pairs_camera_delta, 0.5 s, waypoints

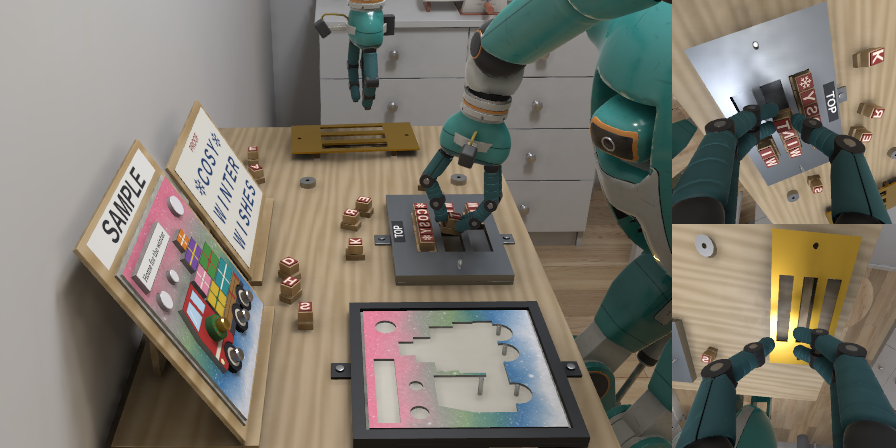R 48 -215 1314, 0 87 49, -18 -48 86, 20, tips 0 -19 146, 12 18 147, -12 18 147. L 159 -12 1060, -17 86 48, -92 -32 23, 14, tips 0 16 145, 12 -14 146, -12 -16 147. Base. Camera 1408, -1 -87 -49

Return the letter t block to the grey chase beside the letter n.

R: position x=+0 y=+0 z=+0 grip=+1 thumb thumb_x=+0 thumb_y=-1 thumb_z=+0 index index_x=+0 index_y=+1 index_z=+1 middle middle_x=+0 middle_y=+0 middle_z=+0 | L: position x=+1 y=+5 z=+4 rotation rx=-0.5 ry=+1.4 rz=-2.5 grip=-3 thumb thumb_x=+0 thumb_y=-2 thumb_z=+0 middle middle_x=+0 middle_y=+3 middle_z=-1 | base forward=+0 left=+0 turn_left=+0.0
